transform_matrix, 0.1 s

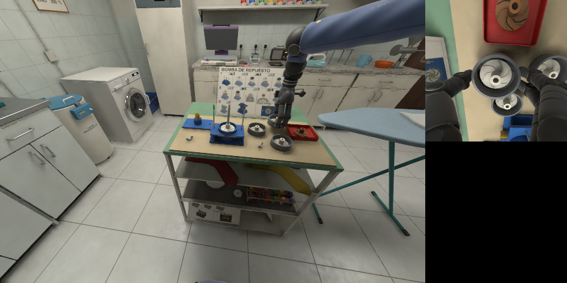R 840 -271 75, 0 0 -100, -100 4 0, 88, tips 0 -57 177, 15 53 178, -15 53 178. Base. Camera 142 4 464, 77 9 -63, 11 -99 0
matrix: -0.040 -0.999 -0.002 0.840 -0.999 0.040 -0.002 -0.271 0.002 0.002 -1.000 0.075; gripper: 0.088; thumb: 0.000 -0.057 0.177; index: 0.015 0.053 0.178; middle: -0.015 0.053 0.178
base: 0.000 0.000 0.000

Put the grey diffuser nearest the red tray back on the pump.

matrix: -0.041 -0.999 -0.004 0.840 -0.999 0.041 -0.004 -0.271 0.004 0.004 -1.000 0.121; gripper: 0.073; thumb: 0.000 -0.040 0.176; index: 0.015 0.040 0.177; middle: -0.015 0.040 0.177
